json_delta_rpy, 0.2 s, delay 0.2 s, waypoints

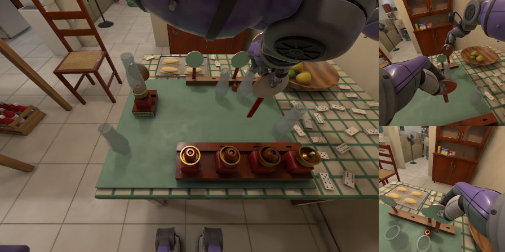R 714 -269 247, 9 42 -90, 100 -5 7, 0, tips 15 40 124, 24 54 125, 7 51 125, -10 43 56. L 446 -194 276, 9 -41 -91, -99 -11 -5, 0, tips 15 -39 124, 23 -51 125, 6 -53 125, -10 -43 56. Base. Head 0 56. Camera 175 0 481, 57 0 -82, 0 -100 0

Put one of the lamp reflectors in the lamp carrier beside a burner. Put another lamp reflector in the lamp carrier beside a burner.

{"right": {"position": {"x": 0.0, "y": 0.0, "z": 0.2}, "rotation": {"roll": 0.2, "pitch": -0.1, "yaw": -0.9}, "thumb": {"thumb_x": -0.7, "thumb_y": 11.0, "thumb_z": -4.0}, "index": {"index_x": -0.6, "index_y": -3.1, "index_z": -1.1}, "middle": {"middle_x": -0.9, "middle_y": -7.1, "middle_z": -3.6}, "ring": {"ring_x": 0.0, "ring_y": -0.9, "ring_z": -0.1}}, "left": {"position": {"x": -63.9, "y": -28.2, "z": -41.2}, "rotation": {"roll": -0.1, "pitch": 1.0, "yaw": 0.7}, "thumb": {"thumb_x": 1.5, "thumb_y": -10.4, "thumb_z": -3.5}, "index": {"index_x": -1.7, "index_y": 6.5, "index_z": -2.7}, "middle": {"middle_x": -0.3, "middle_y": 3.9, "middle_z": -1.9}, "ring": {"ring_x": 0.0, "ring_y": 0.8, "ring_z": 0.5}}, "base": {"forward": 0.5, "left": -0.1, "turn_left": 0.0}, "head": {"pan": 0.0, "tilt": -0.1}}
